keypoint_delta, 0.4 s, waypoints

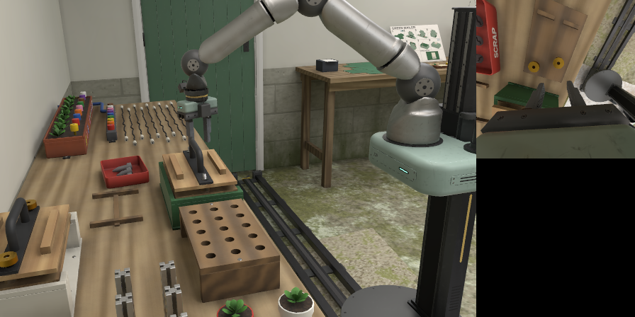R -125 387 1285, 0 100 0, 79 0 62, 44. Camera 486, -1 33 94, 100 3 0

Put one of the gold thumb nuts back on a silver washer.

R489524531498500502498500501
